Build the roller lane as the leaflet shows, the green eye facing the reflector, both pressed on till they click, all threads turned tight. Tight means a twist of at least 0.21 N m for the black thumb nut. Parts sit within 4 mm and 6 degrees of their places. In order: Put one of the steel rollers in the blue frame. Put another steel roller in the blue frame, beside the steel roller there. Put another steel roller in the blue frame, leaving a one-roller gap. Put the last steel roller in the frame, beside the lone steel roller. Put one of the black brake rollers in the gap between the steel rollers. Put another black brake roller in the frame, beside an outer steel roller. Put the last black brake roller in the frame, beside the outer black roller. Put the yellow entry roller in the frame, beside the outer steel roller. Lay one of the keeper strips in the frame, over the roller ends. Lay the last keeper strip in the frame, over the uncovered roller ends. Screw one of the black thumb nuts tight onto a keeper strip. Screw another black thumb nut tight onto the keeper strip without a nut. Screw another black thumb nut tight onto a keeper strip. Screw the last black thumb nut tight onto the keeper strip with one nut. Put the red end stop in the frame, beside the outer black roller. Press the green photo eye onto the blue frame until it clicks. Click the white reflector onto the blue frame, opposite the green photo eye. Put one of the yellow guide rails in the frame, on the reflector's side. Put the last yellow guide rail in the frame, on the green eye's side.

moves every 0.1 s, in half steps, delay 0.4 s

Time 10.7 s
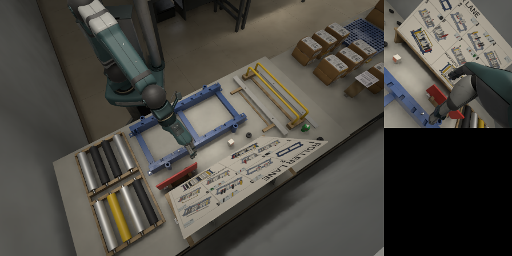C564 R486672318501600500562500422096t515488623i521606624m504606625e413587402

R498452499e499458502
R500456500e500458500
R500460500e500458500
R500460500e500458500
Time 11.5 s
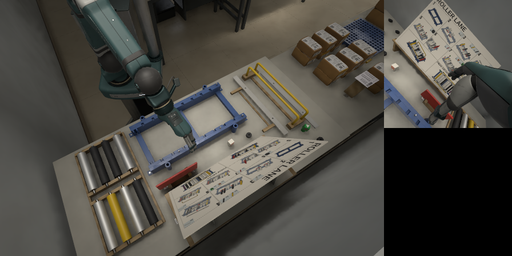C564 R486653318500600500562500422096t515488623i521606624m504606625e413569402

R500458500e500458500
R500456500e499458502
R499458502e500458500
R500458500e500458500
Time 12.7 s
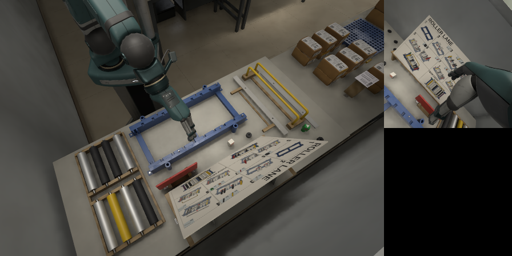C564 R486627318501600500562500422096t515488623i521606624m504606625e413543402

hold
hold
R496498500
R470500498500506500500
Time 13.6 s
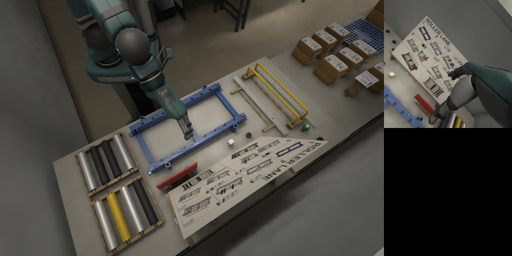C564 R480626317501600500559500419096t515488623i521606624m504606625e411540404

R378500489501528503500
R399500491501524503500
R437500492
R471500494499506502500
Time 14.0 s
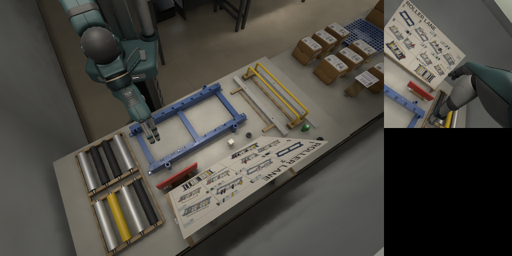C564 R455626315502600500542499409096t515488623i521606624m504606625e404539413

hold
hold
hold
hold
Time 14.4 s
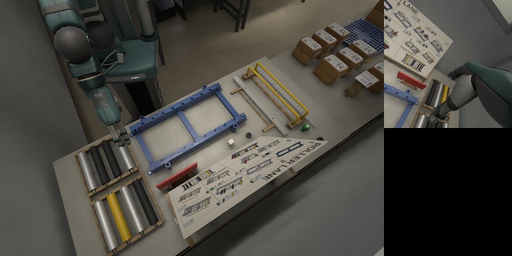C564 R442626314501600500531500405096t515488623i521606624m504606625e402539418

hold
R498498499
hold
hold
hold
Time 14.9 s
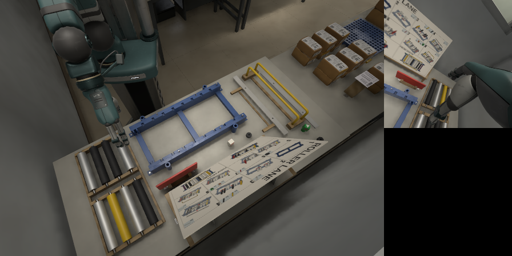C564 R442626314501600500531500405096t515488623i521606624m504606625e402539418

B497500502
B487500508
B472500516
B457499524
R500496509 B447499531
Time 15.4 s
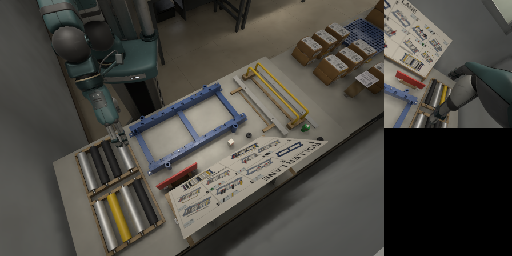C564 R441626314501600500531500405096t515488623i521606624m504606625e402539418

B440498535
R500500500 B438498536
B439498535
B445498530
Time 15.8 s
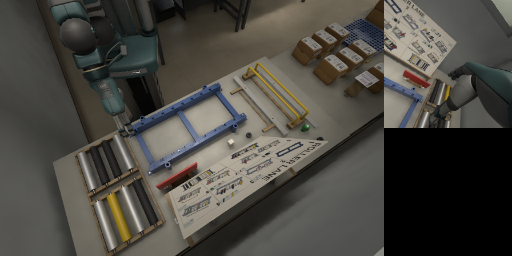C564 R447625333501600500537500407096t515488623i521606624m504606625e401539433

B455499525
B467499518
R500502493 B482500510
B497500506
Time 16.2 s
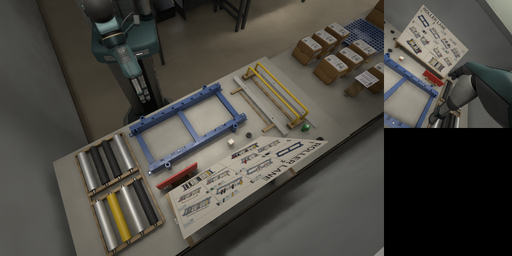C564 R454625363501600500546500411096t515488623i521606624m504606625e398539458

B512500510
B525500523
B538501536
R503502500 B548502546
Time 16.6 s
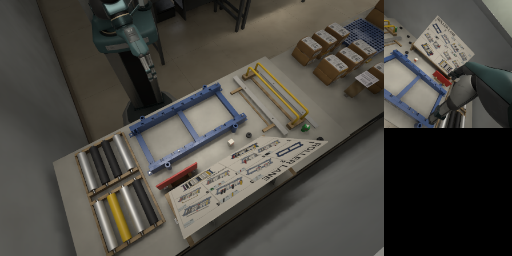C564 R455625374501600500550499413096t515488623i521606624m504606625e396539467

B556503554
B563503558
B566503561
B566503561
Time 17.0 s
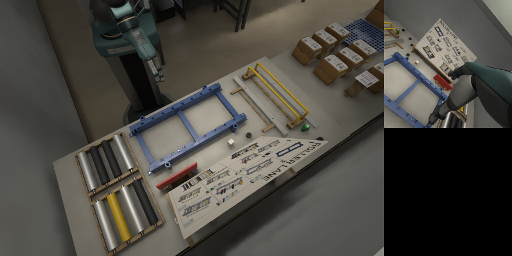C564 R469625366501600500557500418096t515488623i521606624m504606625e402539454

B564504560
B559503555
B551502547
R498498501500500500500 B540502537
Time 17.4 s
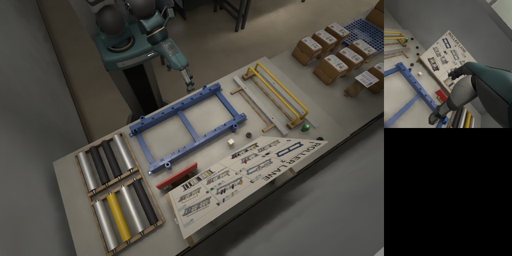C564 R493626356501600500569500428096t515488623i521606624m504606625e415539430

B529501527
B516501514
hold
hold
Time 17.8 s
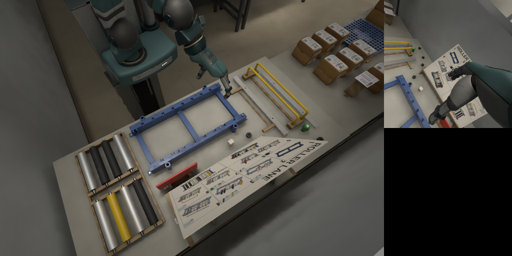C564 R518626350500600500579500439096t515488623i521606624m504606625e429539413

hold
hold
R501502497
hold
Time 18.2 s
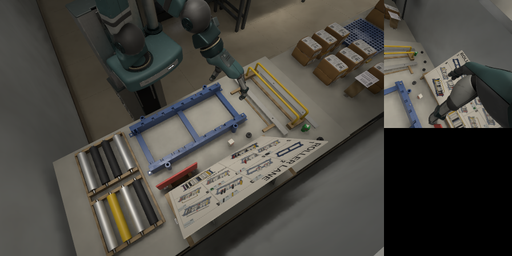C564 R524626349500600500581500442096t515488623i521606624m504606625e431539410

hold
hold
hold
B500500500 E493500
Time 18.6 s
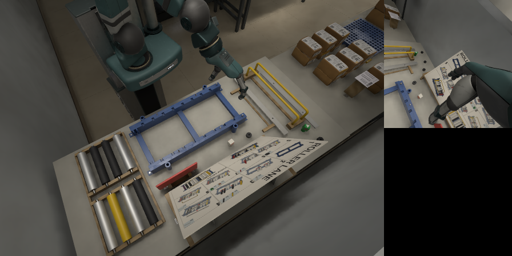C564 R524626349500600500581500442096t515488623i521606624m504606625e431539410

E473501
E442501
E408502
E378503
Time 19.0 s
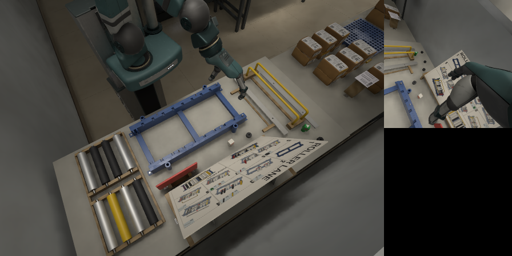C564 R524626349500600500581500442096t515488623i521606624m504606625e431539410

E358503
E349503
E353503
E368503
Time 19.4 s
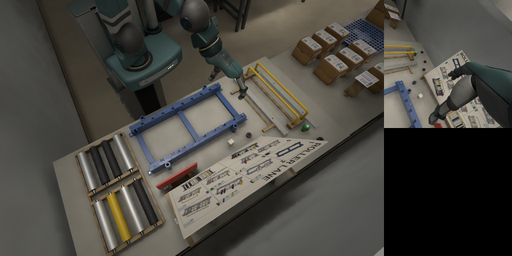C564 R524626349500600500581500442096t515488623i521606624m504606625e431539410

E395502
E430502
hold
hold
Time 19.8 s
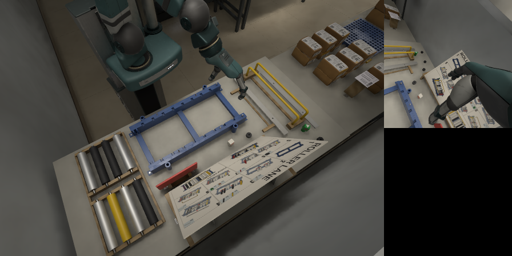C564 R524626349500600500581500442096t515488623i521606624m504606625e431539410

hold
hold
hold
hold
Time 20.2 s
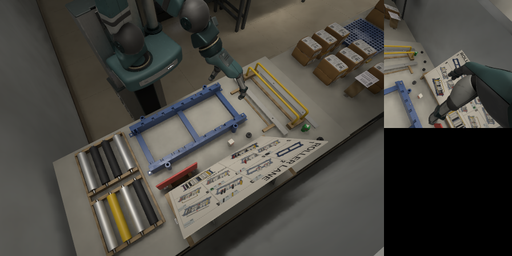C564 R524626349500600500581500442096t515488623i521606624m504606625e431539410

Rt504500500i500499500m500499500
Rt506515501i500497500m500483500
Rt504528502i500496501m500471500
Rt501543501i500492501m499478503
Rt500533500m500472494
Rm501473491
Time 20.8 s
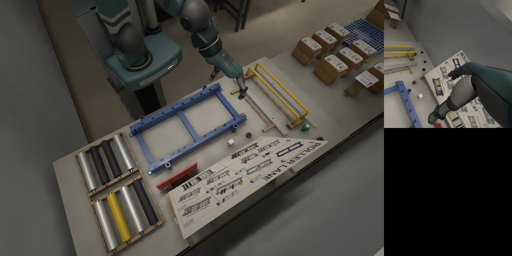C564 R524626349500600500581500442096t519492624i521604625m504601626e431539410

Rm501474489
Rm501477485
Rm501480483
Rm501482481
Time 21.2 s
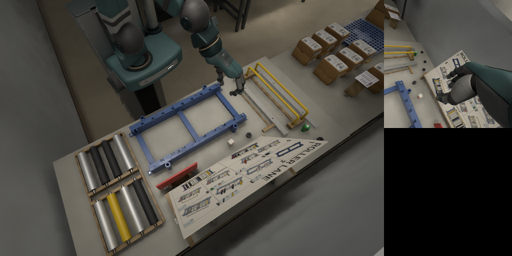C564 R524626349500600500581500442032t520533625i521596626m504563621e431539410

Rm500486480
Rm500492483
Rm500497487
R496502498m500501490
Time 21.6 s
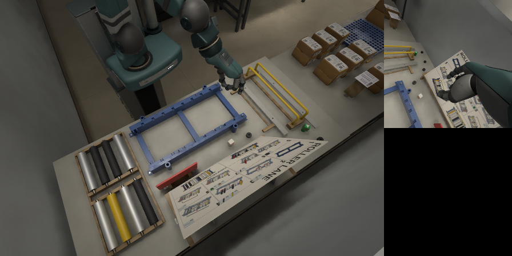C564 R524626349500600500581500442015t520536625i521596626m505536601e431539410

R475512492497496508500m500502491
R451524485495490514500m500503492
R426536475492486523500m500504493
R406546469492484529500m500505493
